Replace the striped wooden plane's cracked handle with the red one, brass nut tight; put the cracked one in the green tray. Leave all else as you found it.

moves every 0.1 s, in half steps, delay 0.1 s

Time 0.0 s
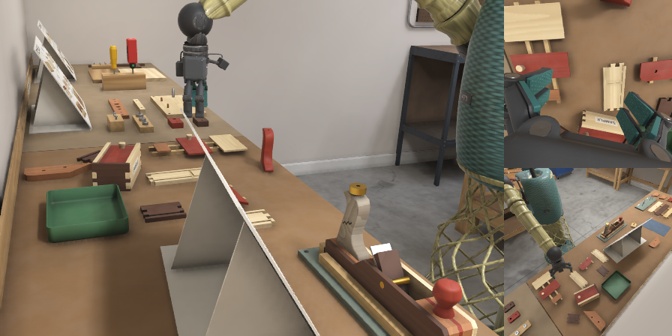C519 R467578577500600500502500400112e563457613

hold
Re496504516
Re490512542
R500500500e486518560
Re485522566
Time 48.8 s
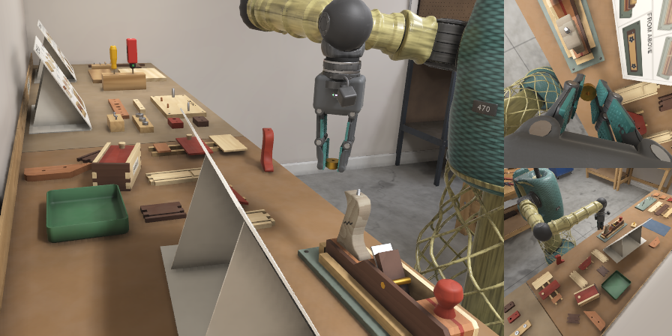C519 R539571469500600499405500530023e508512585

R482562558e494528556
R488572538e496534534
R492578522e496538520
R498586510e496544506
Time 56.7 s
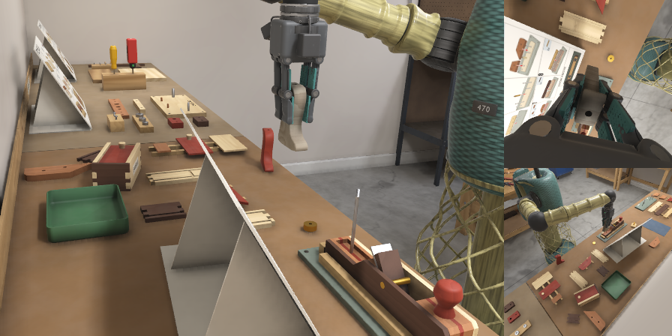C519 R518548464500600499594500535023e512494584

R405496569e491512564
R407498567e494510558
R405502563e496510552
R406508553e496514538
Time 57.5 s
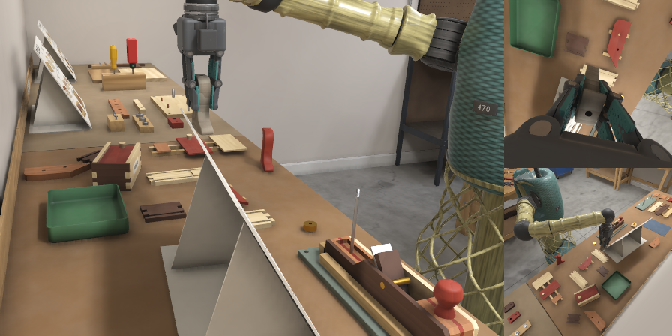C519 R476551490501600500594499535023e509501605

R396540515e494530482
R396544515e494528474
R396542513e496526468
R398542511e496526458
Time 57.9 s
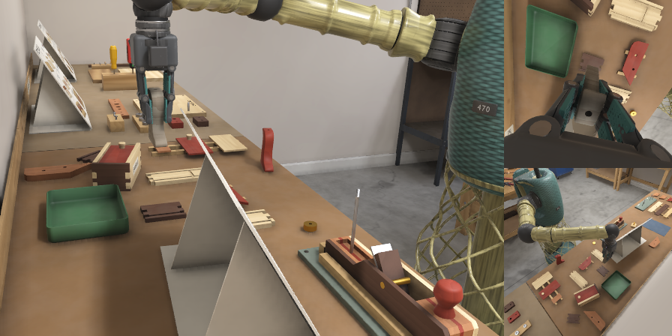C519 R453559494501600500594499535023e508506601

R398542511e496530450
R406546511e496536446
R418550509
R438548505
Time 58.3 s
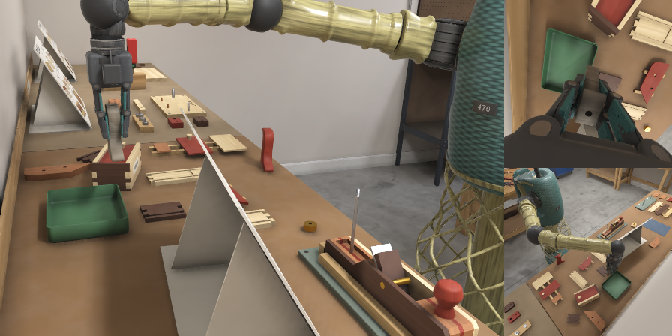C519 R431569498501600500594499535023e507513591

R458540502
R476532500
R490524498
R498514498
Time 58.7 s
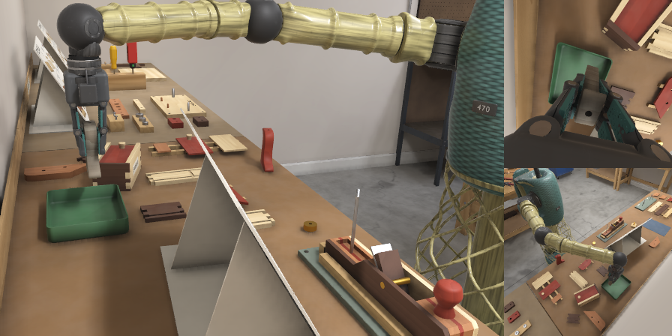C519 R421578499501600500594499535023e507519583

hold
hold
hold
hold
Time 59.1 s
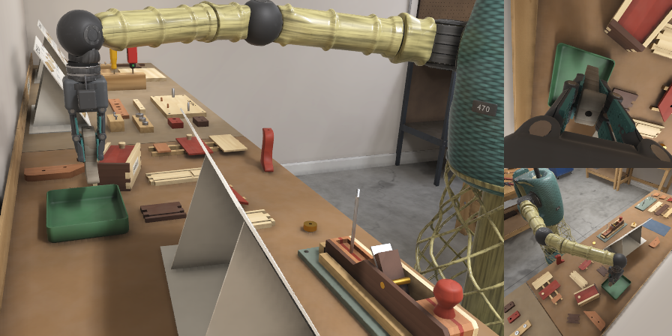C519 R420580499500600500594500535023e507519583

hold
R502498498
hold
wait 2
R502506500
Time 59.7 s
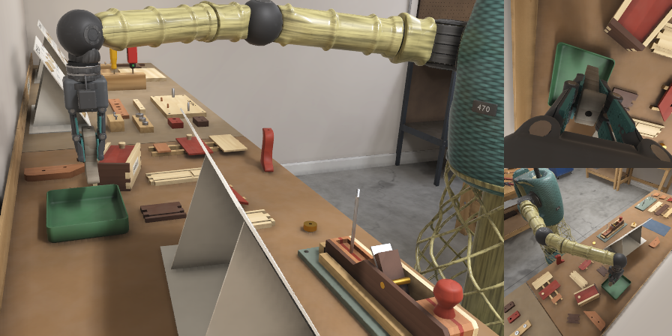C519 R421580499500600500594500535023e507519582

R502518500
R502538500
R500550498e498528498
R500558498e500534502
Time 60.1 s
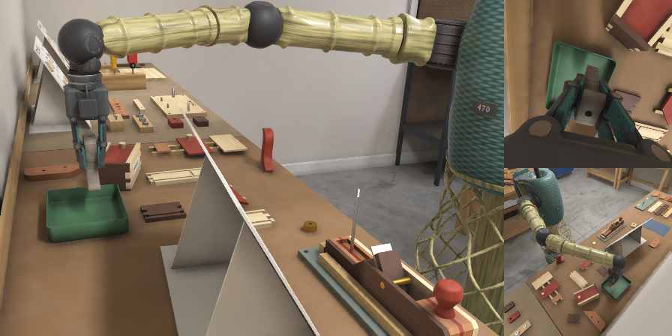C519 R421586499500600500594500535023e507521583

R502554500e498530502
R502540500
R502528500
R500516498
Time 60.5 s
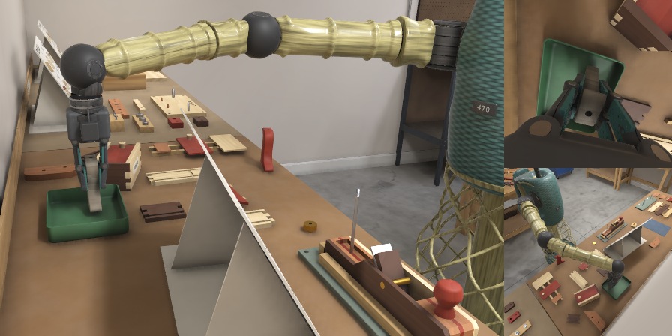C519 R421597499500600500594500535023e507527582

R500508500
hold
hold
R502504500500500500533
hold
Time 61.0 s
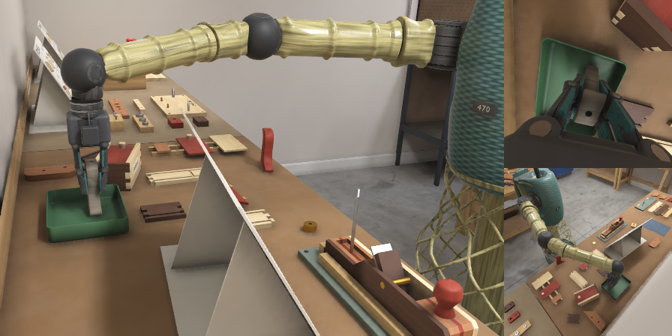C519 R421598499500600500594500535023e507528582

hold
hold
hold
hold
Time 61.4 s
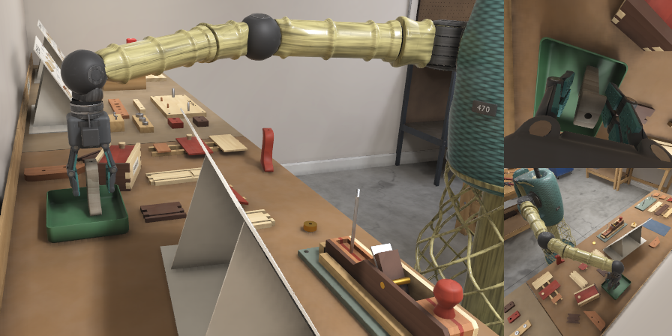C519 R421599499500600500594500535057e507529582

R500494500
R500488500
R500474500
R502460498
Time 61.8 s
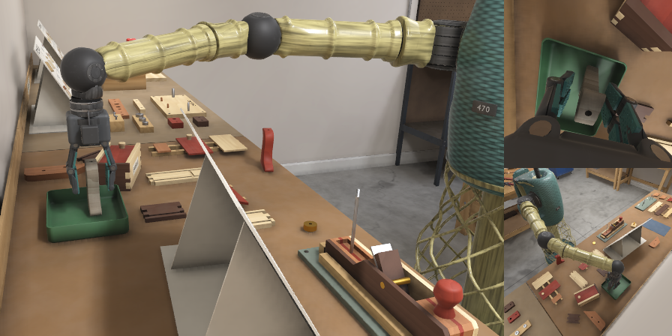C519 R421597499500600500594500535057e507528582

R502444500
R506434502e498472504
R512430508e500472524
R524434518
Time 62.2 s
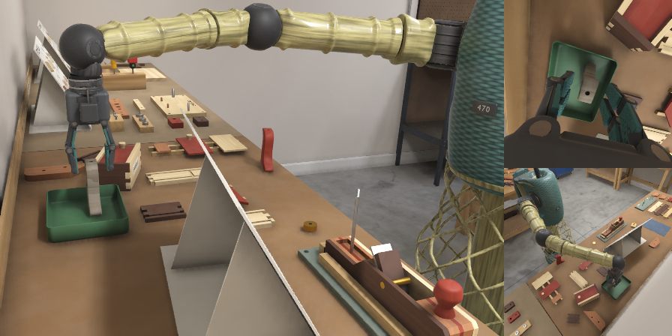C519 R421585499500600500594500535057e507522583

R538446532500502500500
R556458544500504500500
R572474557500506498500e499480608
R583486569500506498500e505490624
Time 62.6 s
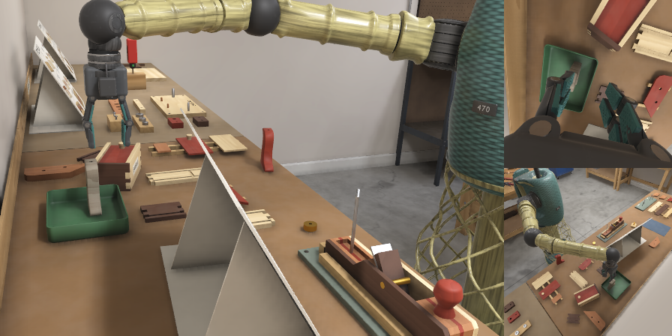C519 R431574507499600499594501533057e506515598

R591494577500506498500e511492628
R597496579500506498500e517494624
R597498579502506498500e521500614
R597500577502506496500e527500610
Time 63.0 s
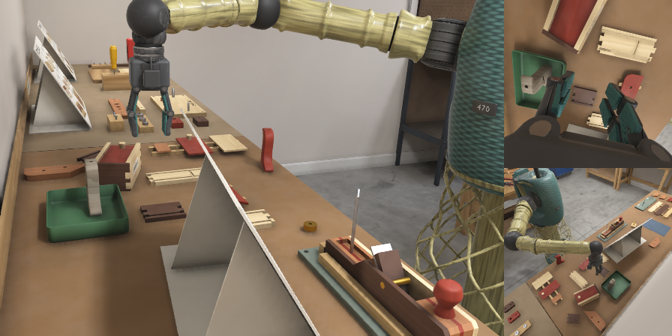C519 R450573523498600499596502529057e509513625

R595500579500506496500e531504608
R595500581500508496500e535508606
R597500579500508496500e537510598
R599500577502506498500e541512596
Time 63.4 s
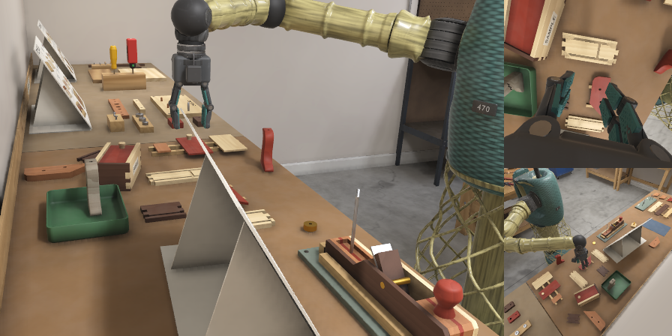C519 R471573540499600499597501524057e515513649

R599498577502506498500
R597498577500506496500
R595500577500506496500
R595502577502506498500e553524582
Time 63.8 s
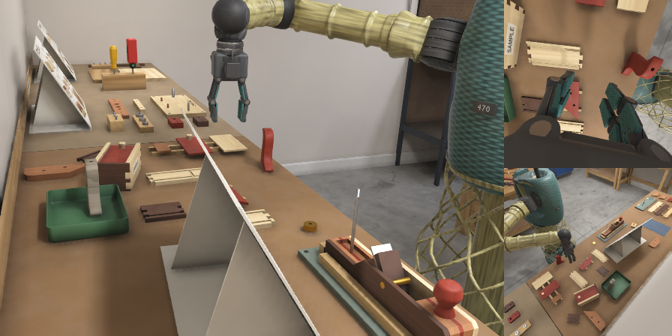C519 R491572556499600499598501519057e525516669

R589504571502506498500
R577510563500506498500
R564514551
R550516538502502496500
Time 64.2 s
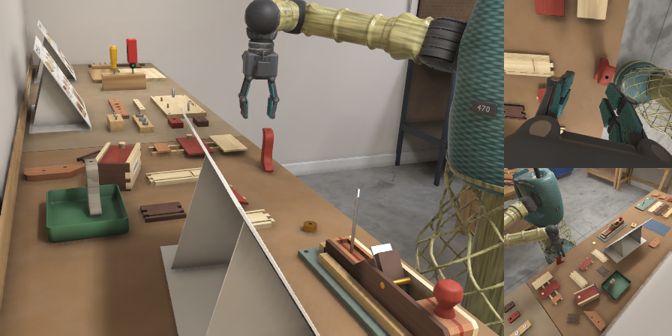C519 R509574571499600499599501515057e537520686

R532516524502502496500
R516514512
R506510506
hold
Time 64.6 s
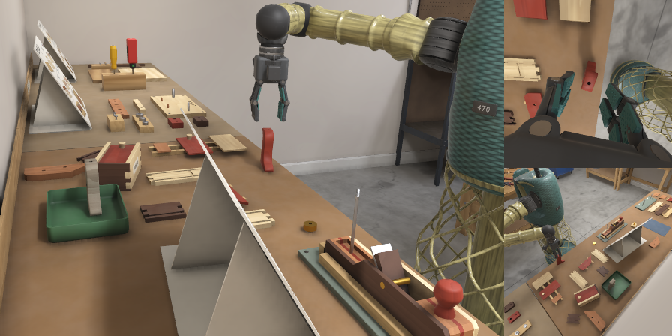C519 R515577576500600500599500514057e543523692

hold
hold
R502500496
hold
R500508498
